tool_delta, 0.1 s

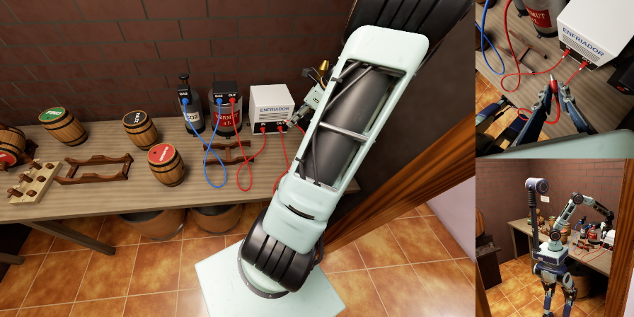R 220 478 572, -34 92 19, 53 2 85, 16. Base. Head -26 52. Camera 700, 0 78 62, 100 0 0

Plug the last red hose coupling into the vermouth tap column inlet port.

R462547522489500522484 B500500500 E501500
